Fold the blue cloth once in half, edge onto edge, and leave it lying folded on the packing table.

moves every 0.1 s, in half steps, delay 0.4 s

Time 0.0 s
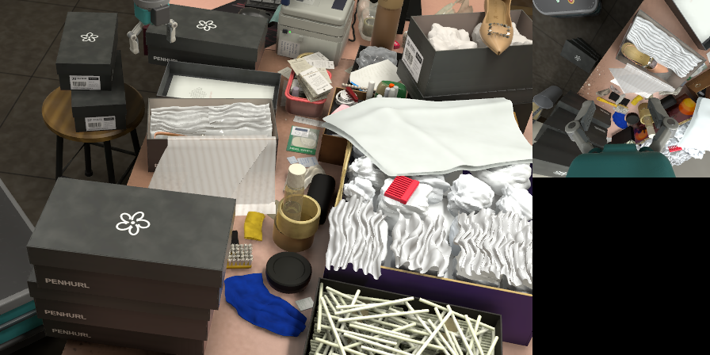C542 R460707578500600500580500560070e435658583

hold
R505500493500504500500
R512500481500508500500
R524500460500516500500
R536500441500526500500
R546500428500532500500
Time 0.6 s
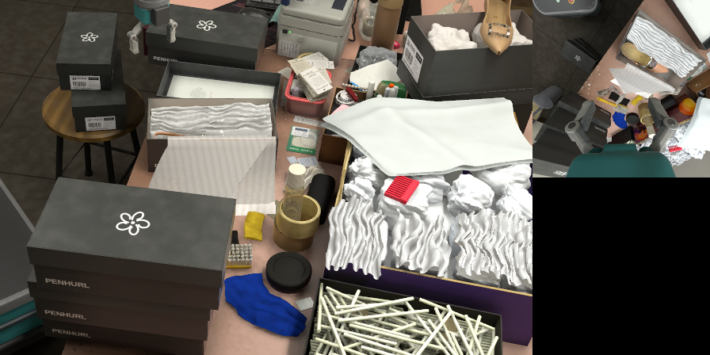C542 R460707577500600500581500559070e435658582

R549500421500534500500
R550500419500536500500
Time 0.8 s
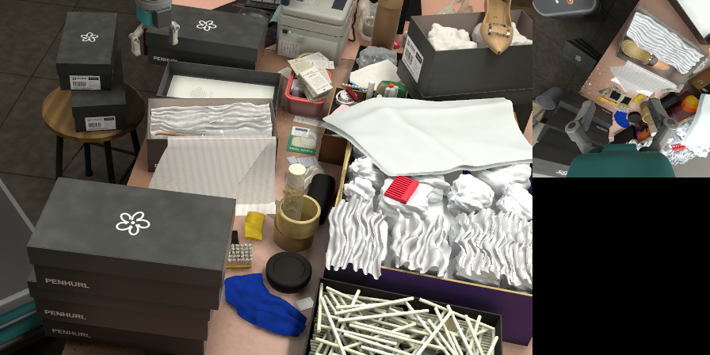C542 R463707571500600500585500552070e437658579

R550500417498536499500
R550500417498536499500
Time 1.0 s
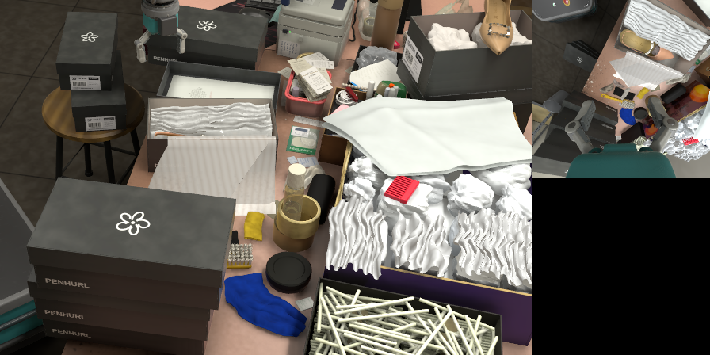C542 R469707563500600500591500541070e443658572

R550500417500536500500
R553500416500538500500
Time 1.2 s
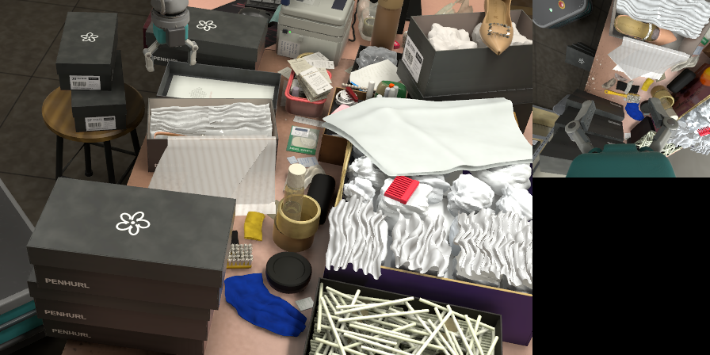C542 R474707554500600501596500528070e449658564

R552500418500536500500
R550500419498536499500
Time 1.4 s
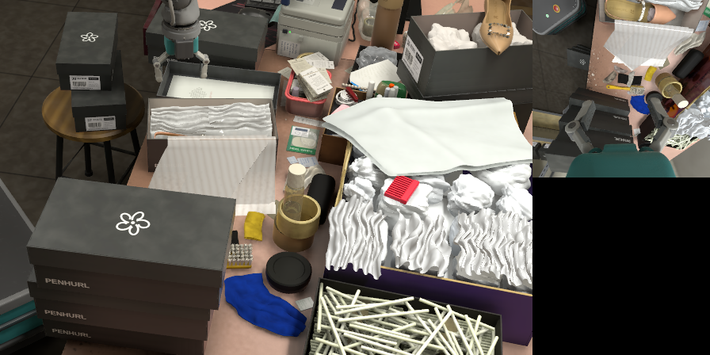C542 R478707547500600500598500518070e454658556

R550500419498536499500
R550500417500536500500
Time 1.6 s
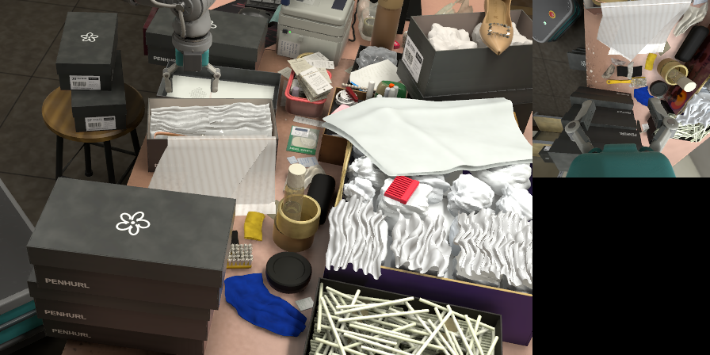C542 R484707538500600501600500503070e461658547

R552500418500536500500
R550500417498536499500
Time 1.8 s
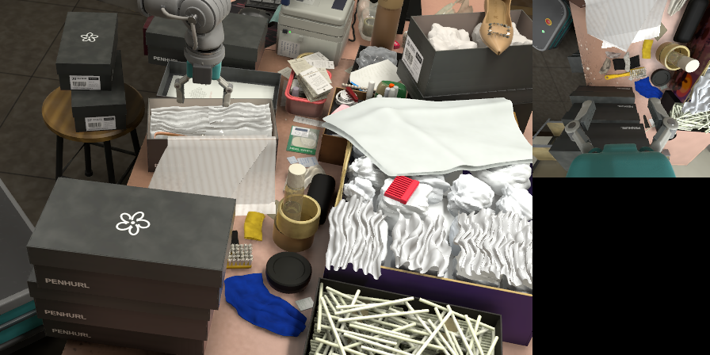C542 R491707527500600500599500486070e467658539

R550500417498536499468
R550500417500536500500
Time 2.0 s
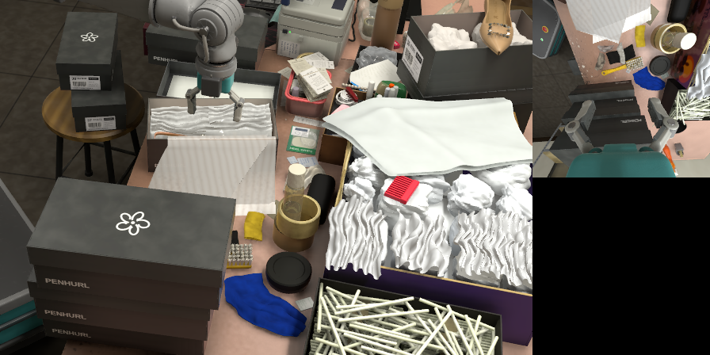C542 R496707520500600500597500476070e473658530

R552500418500536500500
R549500421500536500500
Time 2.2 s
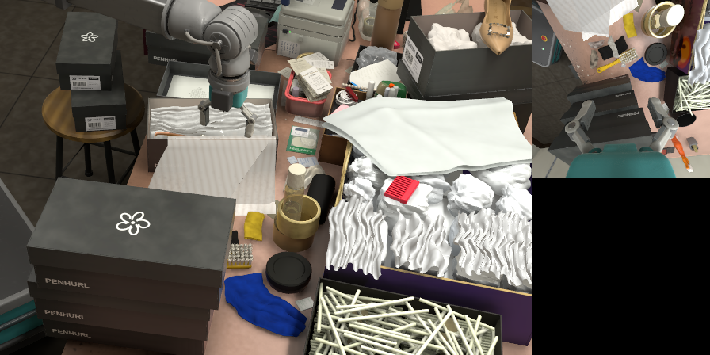C542 R501707511500600500593500463070e479658522

R544500427500532500500
R536500441498526499500
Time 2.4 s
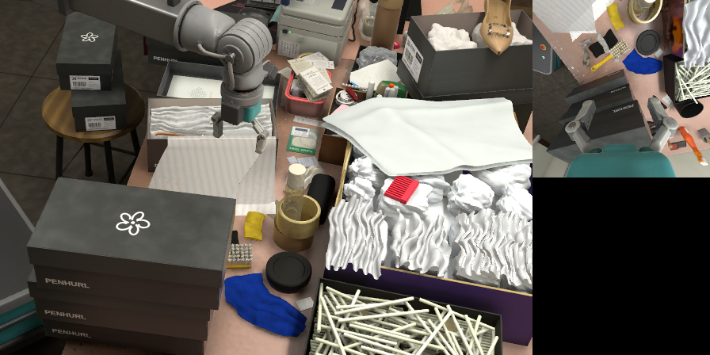C542 R507707501500600500587500450065e485658513

R526500459498518499500
R514498478500510500500
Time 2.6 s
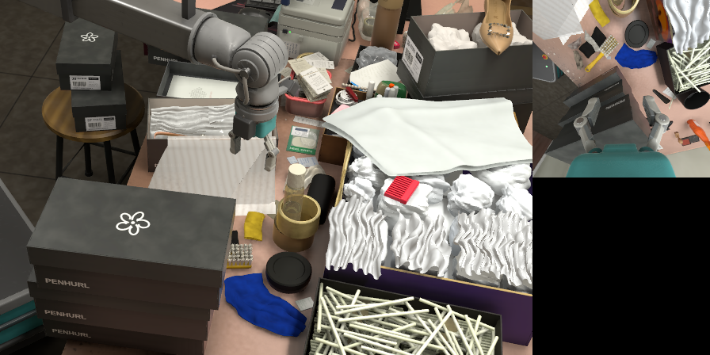C542 R514707490500600500577500436045e491658505

hold
hold
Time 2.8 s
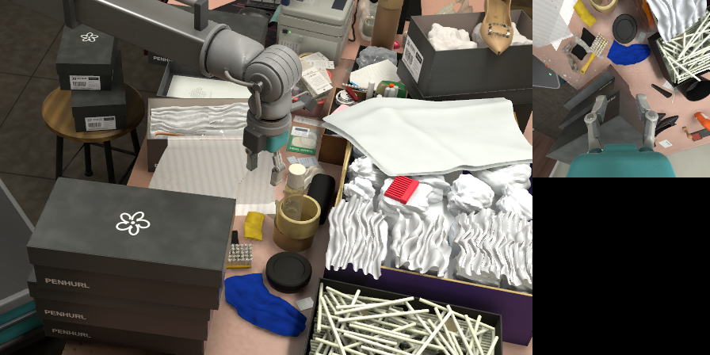C542 R518707485500600500571500429038e495658498

hold
R500500500
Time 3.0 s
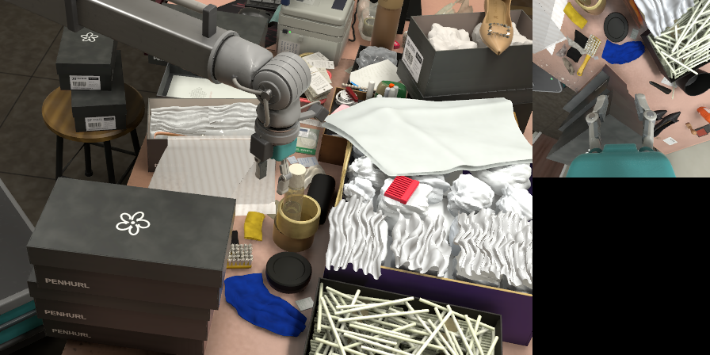C542 R519707483500600500569500427038e497658495

hold
hold
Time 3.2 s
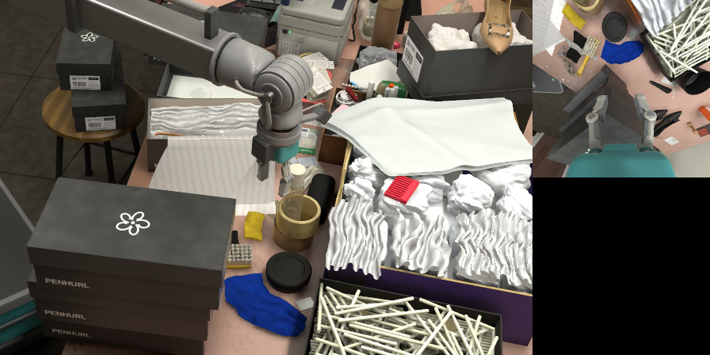C542 R519707483500600500569500427038e497658495

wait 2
R500502500
R500510500e500510500
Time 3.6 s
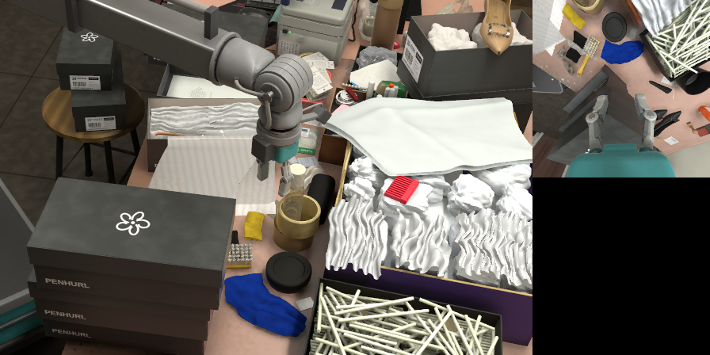C542 R519707483500600500569500427038e497658495

R500522500e500522500
R500534500e499534502
R500544500e499540502
R500552500e499544502
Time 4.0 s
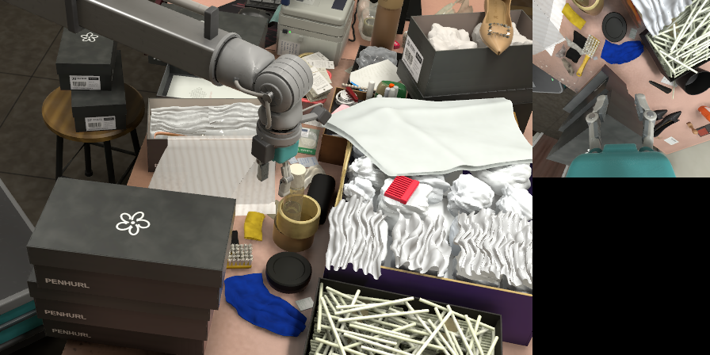C542 R519709483500600500569500427038e497659495

R500558500e499544502
R499556502e499544502
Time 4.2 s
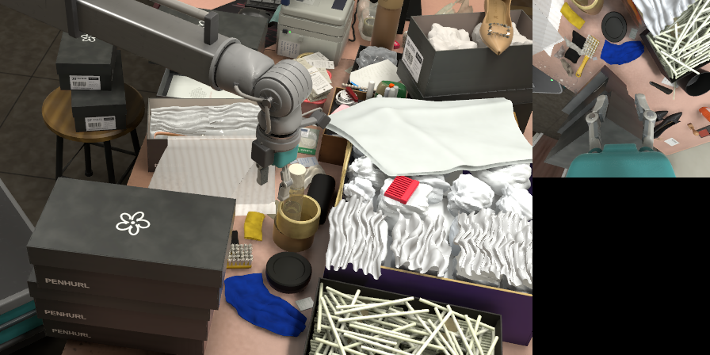C542 R519713483500600500569500427038e497663495

R499556502e499544502
R500556500e500544500
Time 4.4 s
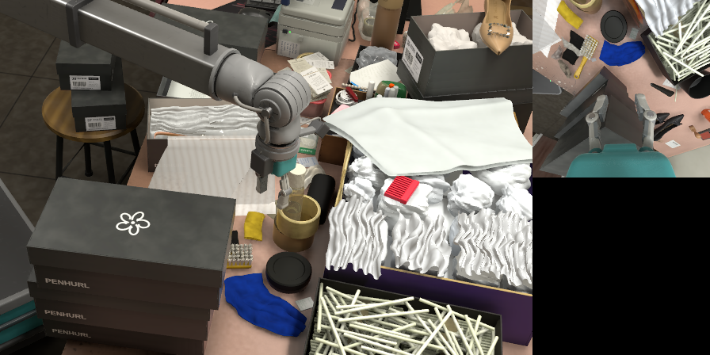C542 R519718483500600500569500427038e497668495

R498558499e500542500
R498556499e500542500
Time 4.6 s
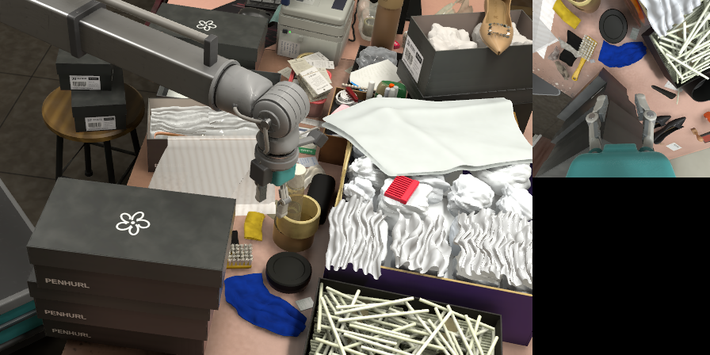C542 R519722483500600500569500427038e497673495

R500558500e500544500
R500556500e502544501
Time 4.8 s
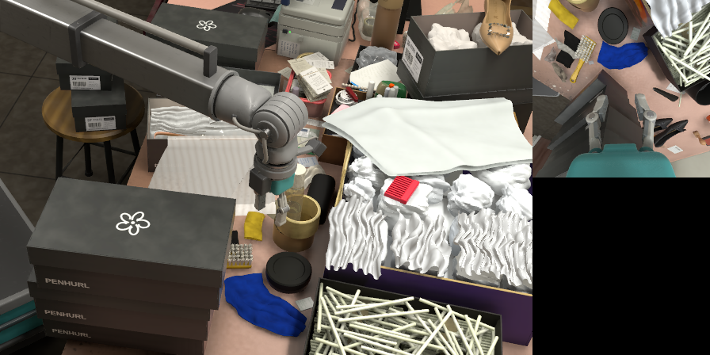C542 R519728483500600500569500427038e497678495

R500556500e502544501
R500556500e502542501
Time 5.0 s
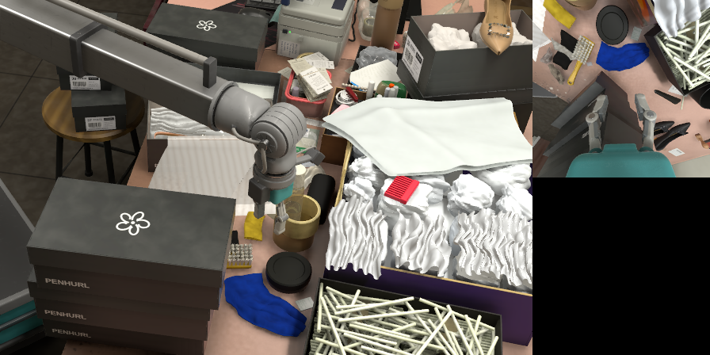C542 R519733483500600500569500427038e497683495

R500554500e502544501
R500554500e500542500
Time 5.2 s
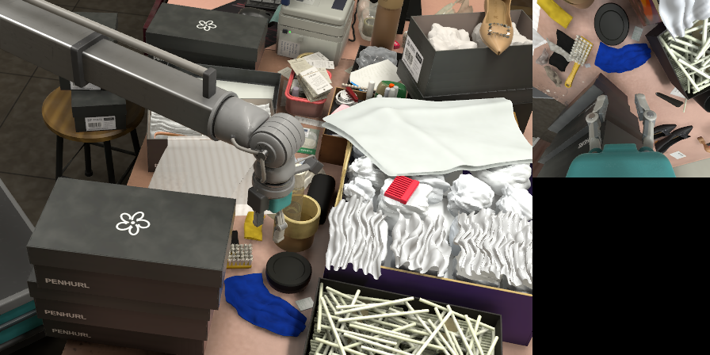C542 R519738483500600500569500427038e497688495

R500550500e500542500
R500542500e500542500
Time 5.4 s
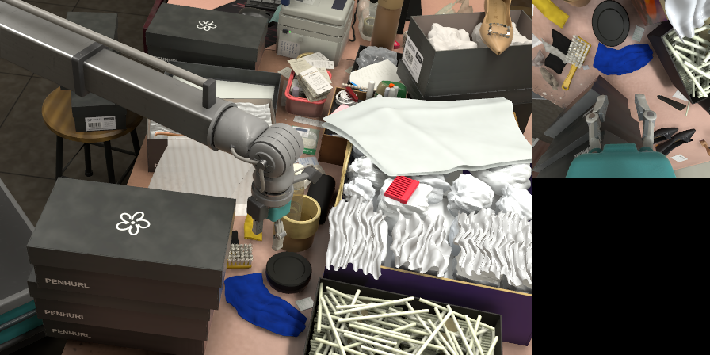C542 R519742483500600500569500427038e497693495

R500526500e500526500
hold
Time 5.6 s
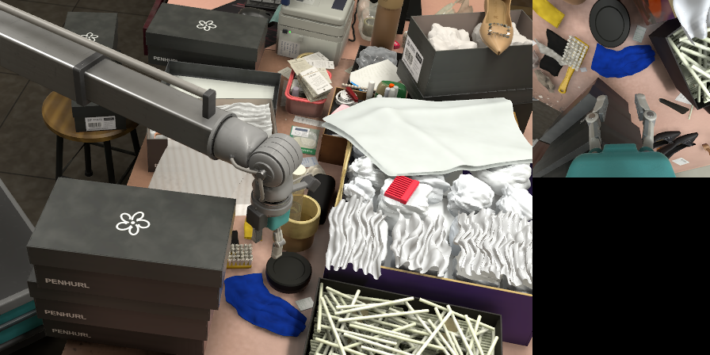C542 R519747483500600500569500427038e497698495

hold
hold
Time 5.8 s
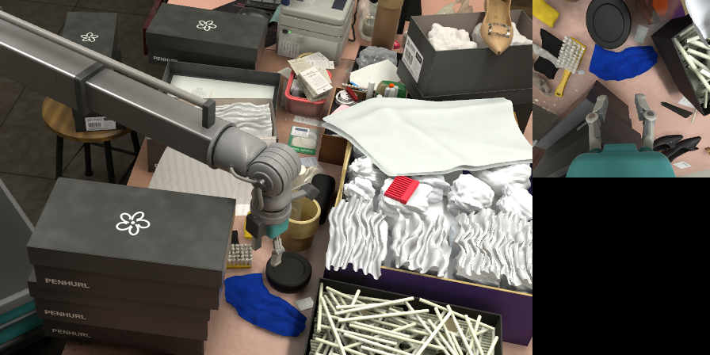C542 R519753483500600500569500427038e497703495

hold
hold
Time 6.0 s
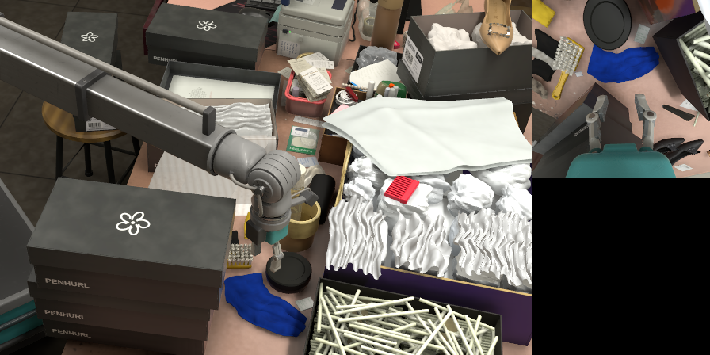C542 R519753483500600500569500427038e497704495

hold
hold
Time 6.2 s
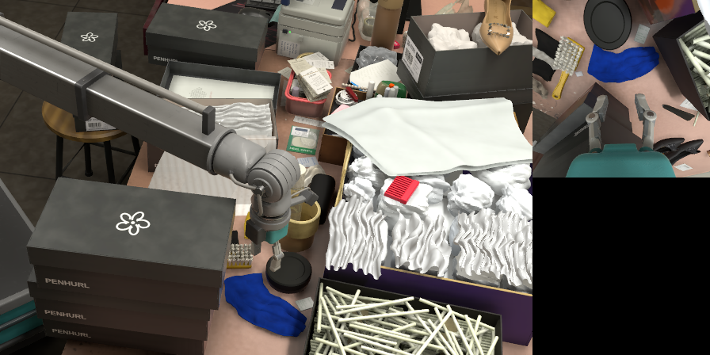C542 R519753483500600500569500427038e497704495

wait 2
R503500499496500505500
R505500498492500509500
R506500496489500511500
R504498495490500509500
R503498499
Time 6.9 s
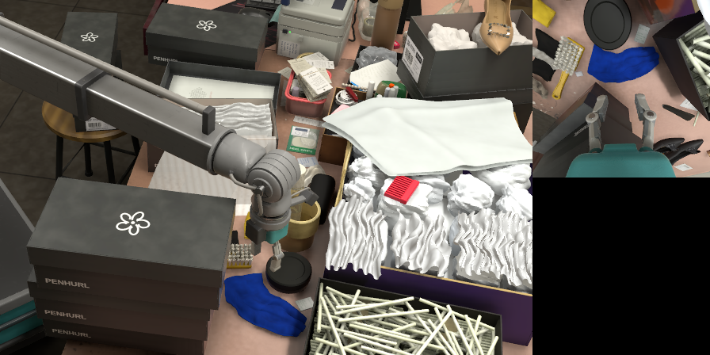C542 R519753482499600499569500427038e498704496

R502498501499500502500
hold
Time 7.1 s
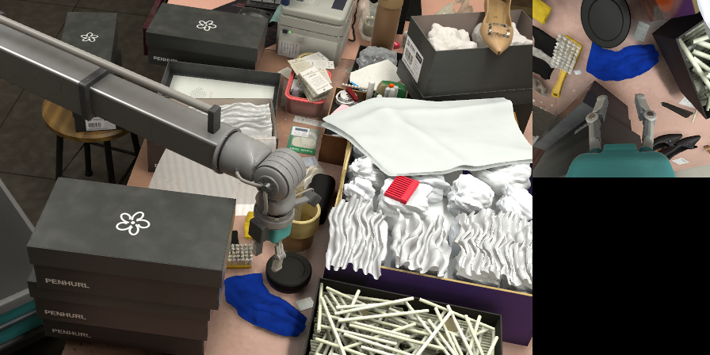C542 R520753482495600495569500427038e500704497

hold
hold
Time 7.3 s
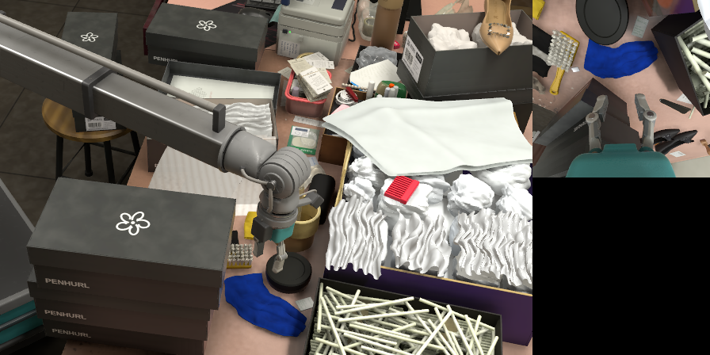C542 R520753482493599493569499427038e502704498

R499506502e501506503
R500518500e501520503
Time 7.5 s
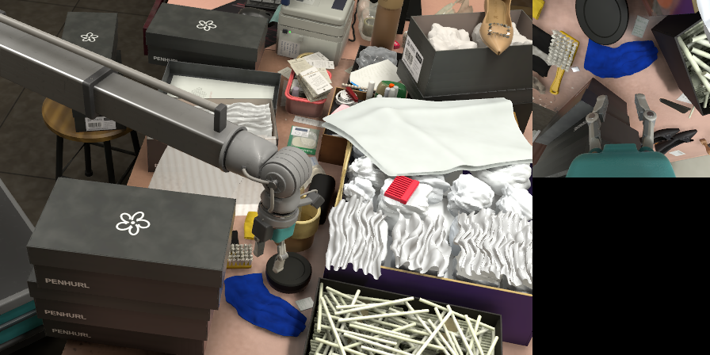C542 R520753482492599493569500427038e502704498

R500534500e502532501
R500546500e500542500
R500556500e500544500
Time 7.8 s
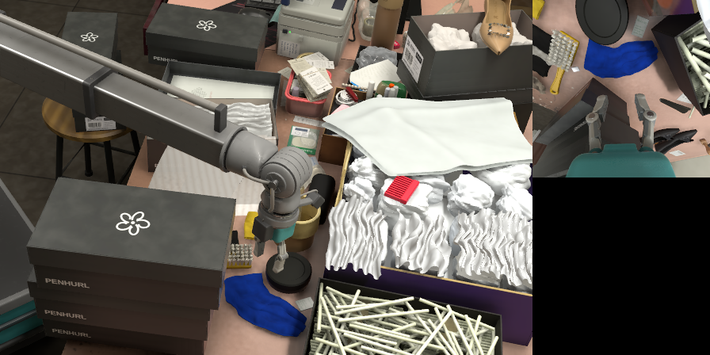C542 R520753482493599493569500427038e502705498

R500558500e500544500
R500558500e500544500
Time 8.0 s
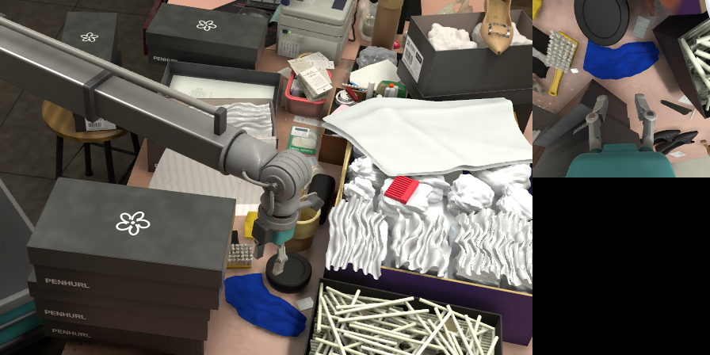C542 R520758482493599493569500427038e502708498

R500554500e500544500
R500556500e500544500
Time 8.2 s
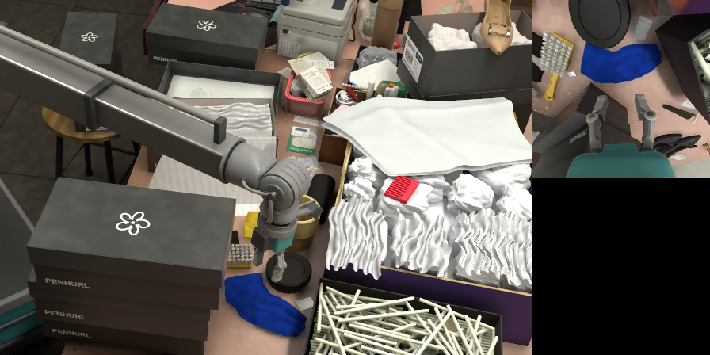C542 R520762482493599493569500427038e502713498

R500554500e500542500
R500556500e500544500
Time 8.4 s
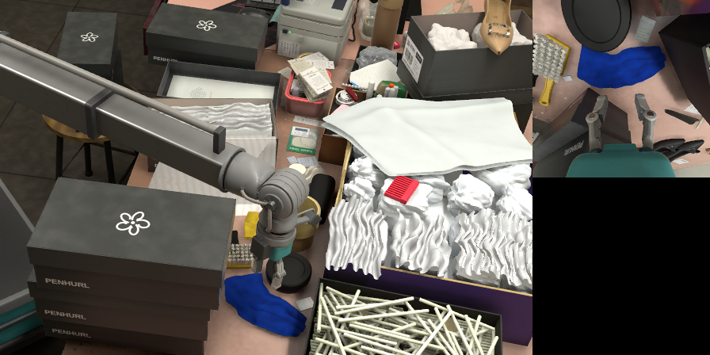C542 R520767482493600493569500427038e502718498

R500556500e500542500
R499554502e500542500
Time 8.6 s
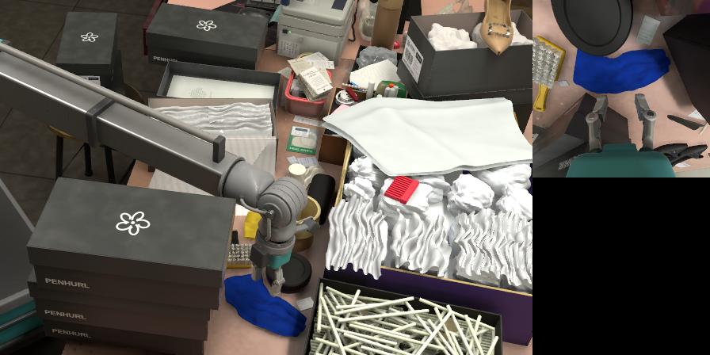C542 R520773482493600493569500427038e502723498

R499546502e501542503
R500534500e502534501
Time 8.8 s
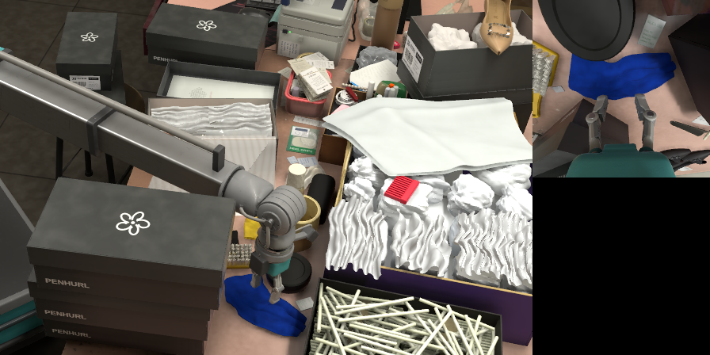C542 R520778482493600493569500427038e502728498

hold
hold
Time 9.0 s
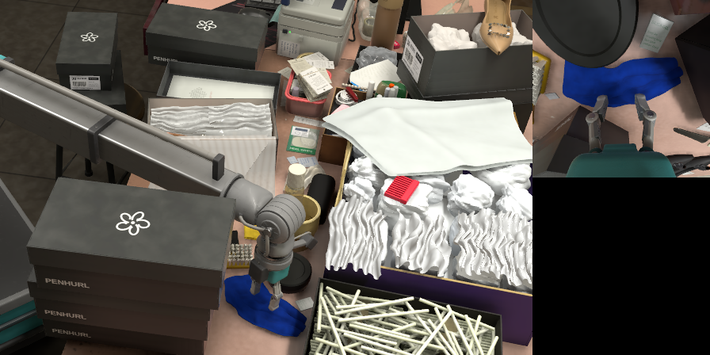C542 R520783482493600493569500427038e502733498

hold
hold
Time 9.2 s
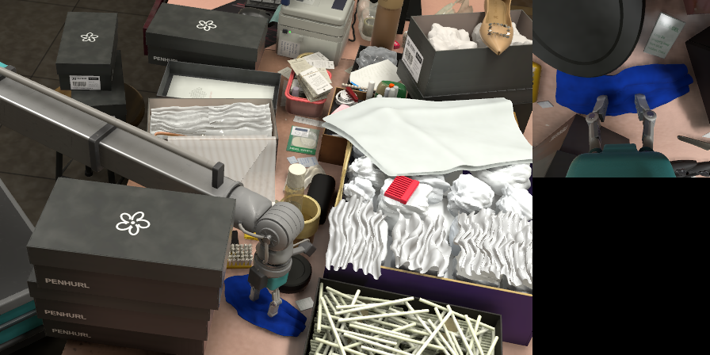C542 R520786482493599493569500427039e502737498

R500500500499500502490
R500500500498500504490
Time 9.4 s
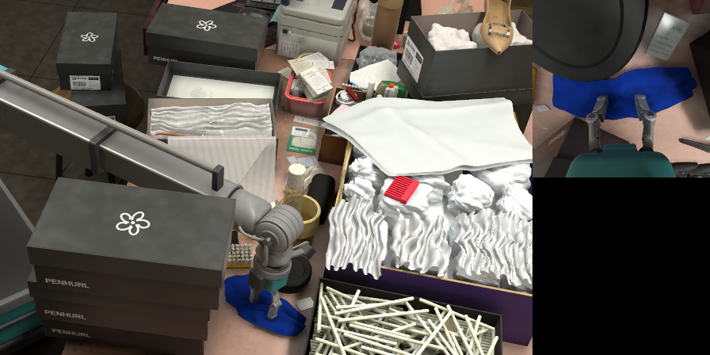C542 R520786482493599493569500427038e502738498

R500500500498500504490
R500500500499500502490
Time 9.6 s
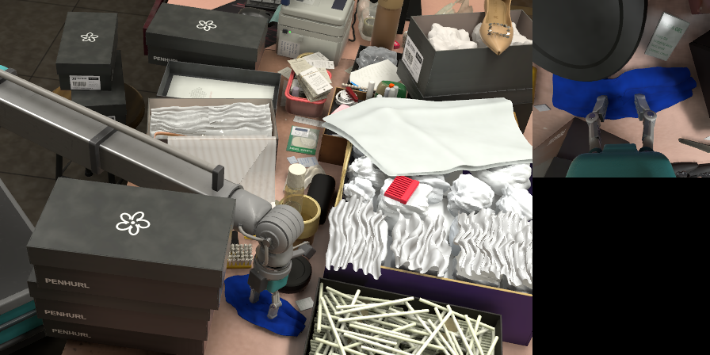C542 R520786482493599493569500427038e502737498

R500502500499500502490
R500502500499500502490
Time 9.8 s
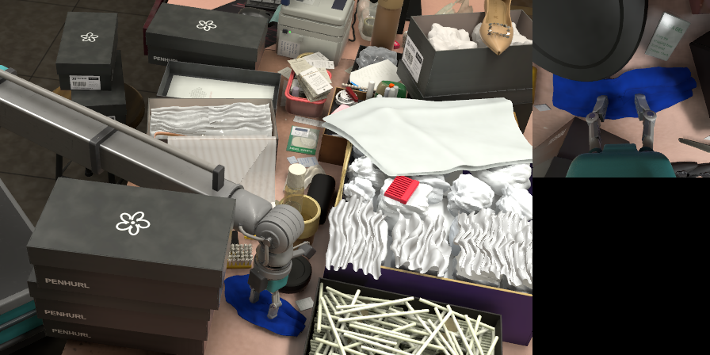C542 R520786482491599492569500427032e502737498

R502502501498500504490
R502502501498500504492
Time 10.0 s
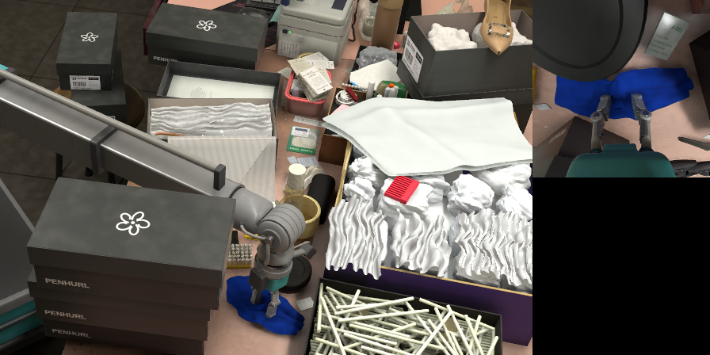C542 R520786482491599492569500427026e503737498

R500502500499500502493
R500502500499500502495
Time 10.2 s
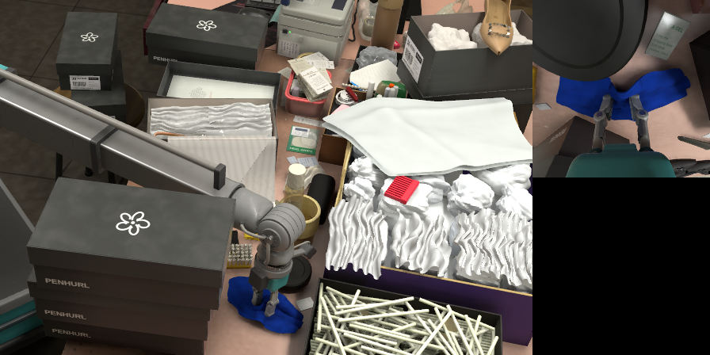C542 R520785482491599491569500427015e503737499

hold
hold
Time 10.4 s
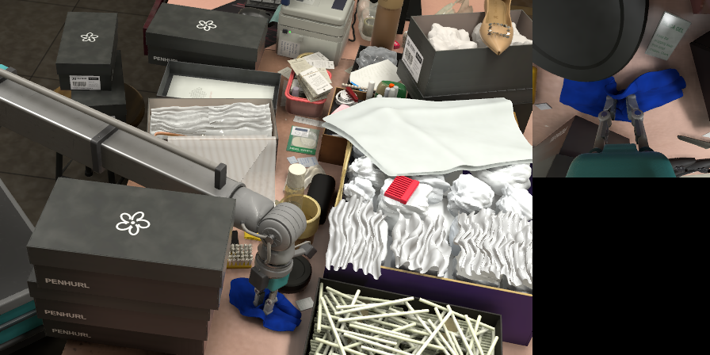C542 R520786482490599490569500427007e503737499

R500502500496500498500
R500502500492500492500
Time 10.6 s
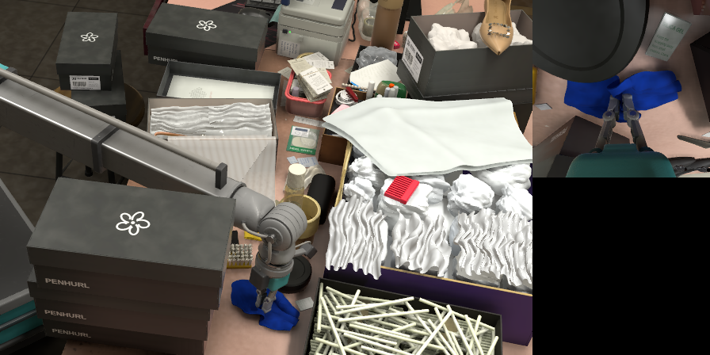C542 R520786482489599490569500427003e503737499

R498500499487500486500
R497496501480498481500
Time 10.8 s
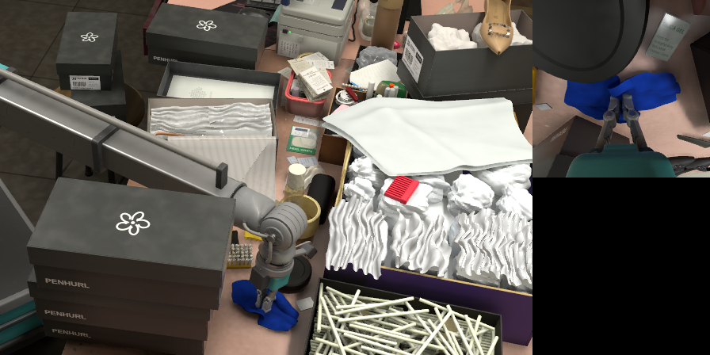C542 R520786482489599490569500427003e504737499

R498492499474498478500
R498488499473500476500
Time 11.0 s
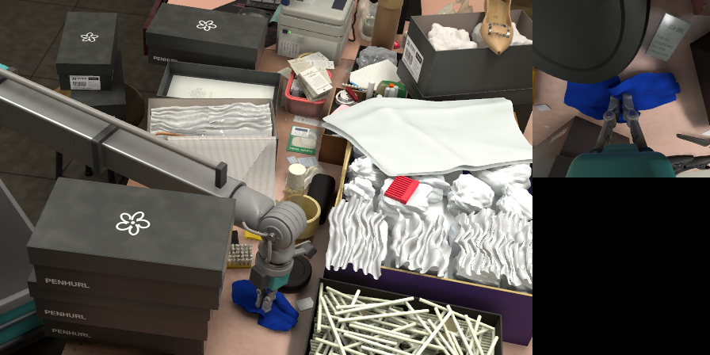C542 R520786482493599486569494428003e502738501

R497482497474502474500
R498478495474504474500
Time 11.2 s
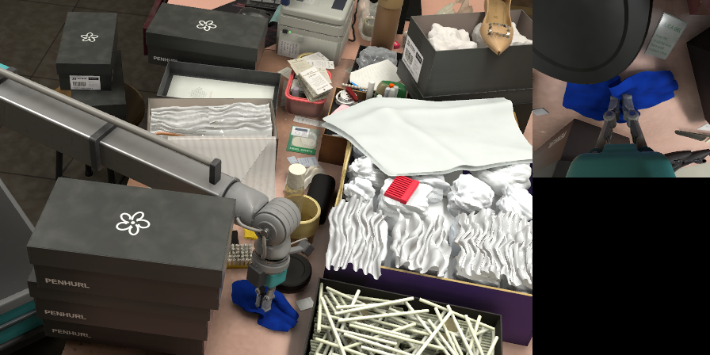C542 R520785483499598480569486429003e499738504

R499474491473506471500
R499470491473508471500
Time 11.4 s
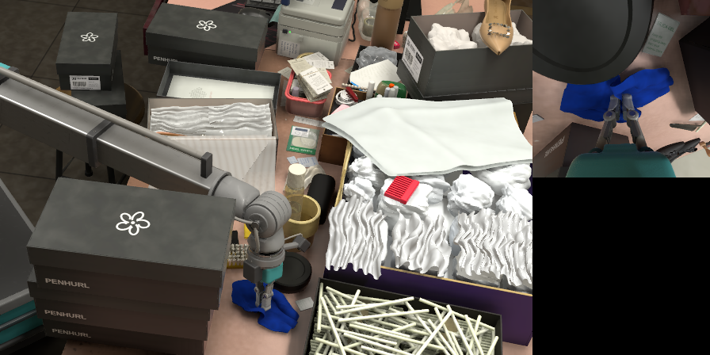C542 R520784482510594468566470431002e494738509

R500466489474508474500
R501462487473510476500
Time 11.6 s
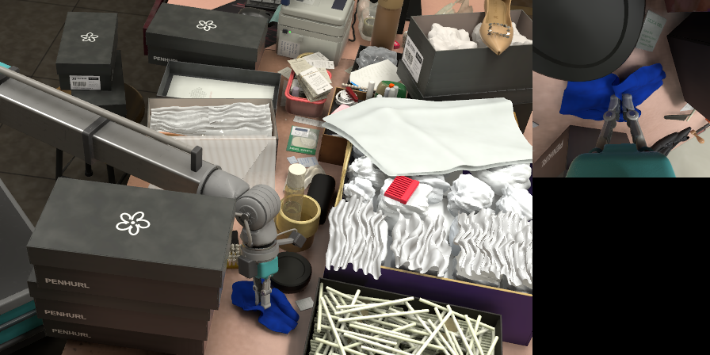C542 R520782482516591461562460433002e489737512

R502460486472512475500
R502456486472512475500
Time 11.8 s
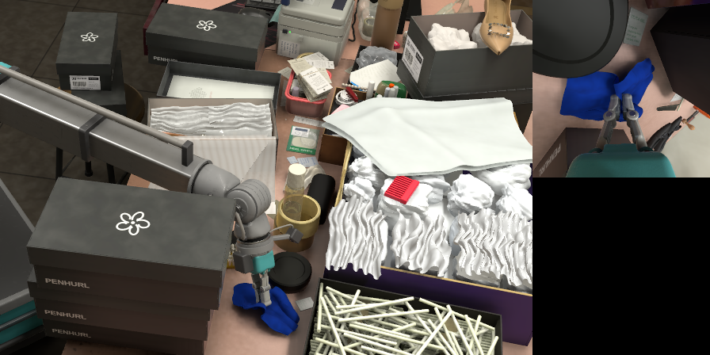C542 R520779480525584452555447436002e485738516

R502452486471510477500
R501448487470510479500
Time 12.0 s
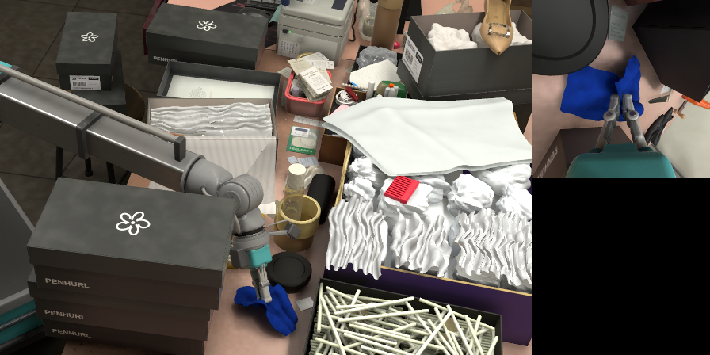C542 R520774479531574441545433441002e483737518

R500448489470508479500
R502444490469508480500
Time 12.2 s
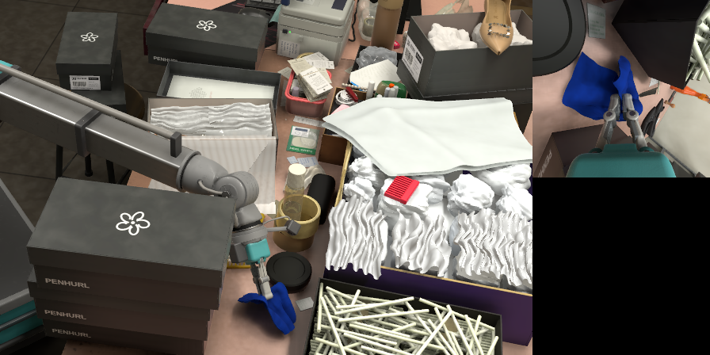C542 R520770478534567434538426445002e481738521

R501446492468506482500
R502450496472504484500
